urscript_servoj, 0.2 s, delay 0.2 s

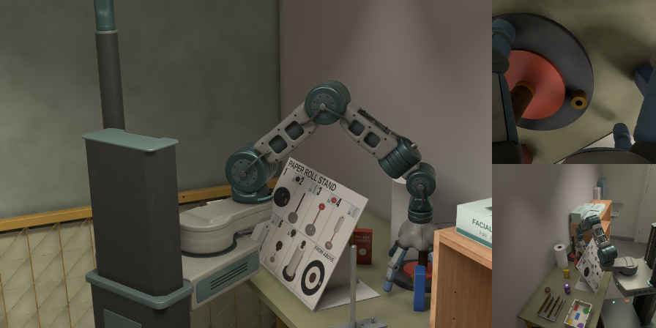R joints 8 63 41 95 -7 43 143, 393 -416 34, 8 2 -100, -87 49 -7, 160, tips 0 -92 158, 121 0 141, 0 93 158, -119 0 143. Torso joints 589. Base. Camera -1121 -1092 808, 75 60 -28, 62 -78 -3
servoj([0.1383, 1.0995, 0.7124, 1.6619, -0.1168, 0.7509, 2.4946])
rq_move(0)
set_thumb([0.000, -0.092, 0.158])
set_index([0.121, 0.000, 0.141])
set_middle([0.000, 0.093, 0.158])
set_ring([-0.119, 0.000, 0.143])
set_torso([0.589])
set_base([0.000, 0.000, 0.0000])

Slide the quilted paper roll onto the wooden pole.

servoj([0.1423, 1.1084, 0.6797, 1.6702, -0.1201, 0.7762, 2.4861])
rq_move(4)
set_thumb([0.000, -0.089, 0.158])
set_index([0.124, 0.000, 0.138])
set_middle([0.000, 0.088, 0.158])
set_ring([-0.124, 0.000, 0.138])
set_base([0.000, 0.000, 0.0003])
